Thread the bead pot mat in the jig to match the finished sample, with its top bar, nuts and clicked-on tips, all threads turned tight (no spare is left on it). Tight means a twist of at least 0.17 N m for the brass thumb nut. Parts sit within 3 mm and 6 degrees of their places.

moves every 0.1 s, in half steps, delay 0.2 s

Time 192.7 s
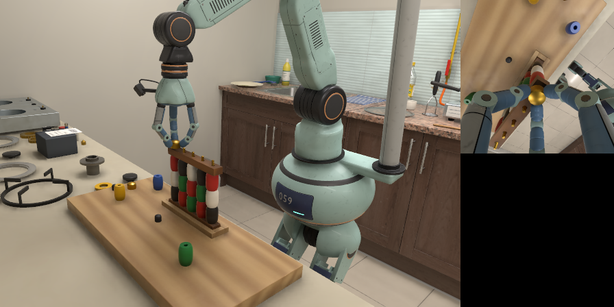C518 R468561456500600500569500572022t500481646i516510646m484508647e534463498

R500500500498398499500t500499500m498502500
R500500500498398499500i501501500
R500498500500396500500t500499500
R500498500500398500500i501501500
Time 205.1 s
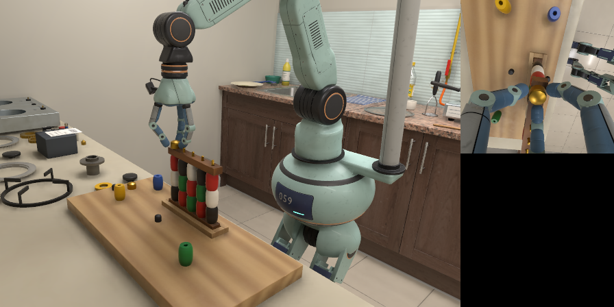C518 R468561456500600500594500533026t500479647i518511647m482510647e534463498

R500500500500558500500t500505498i494497497m505497497
R500502500500592500500t500509496i488493494m511493494
R502502501501606498500t500512494i482490490m515490491
R502500501501608498500t500513493i481490489m516490490
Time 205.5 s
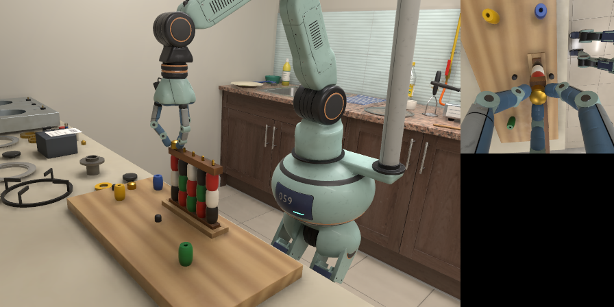C518 R468561456500600500600500501021t500482647i517510647m485509647e534463498

R500500500502606501500m515490491
R500500500502608501500i481491490
R500500500500610500500i482491491
R500500500500608500500
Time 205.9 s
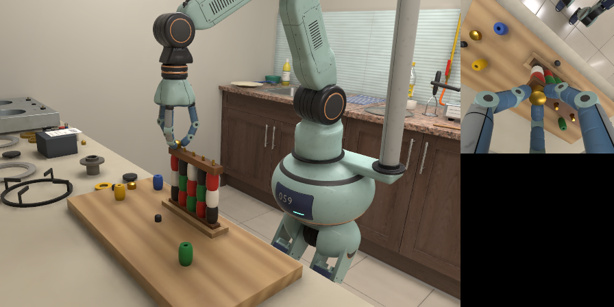C518 R468562456500600500569500428019t500482646i516509646m486508646e534463498

R500498500500610500500
R500498500502610501500
R500500500502608501500
R501500498500608500500
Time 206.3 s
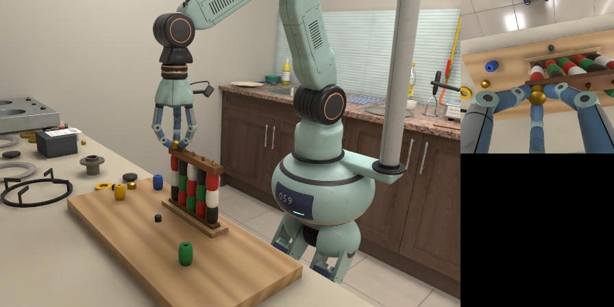C518 R468562456500600500494500400019t500482646i516509646m486508646e534463498

R501500498500610500500
R500498500500608500500
R500498500500608500500m516492492
R501500498500608500500
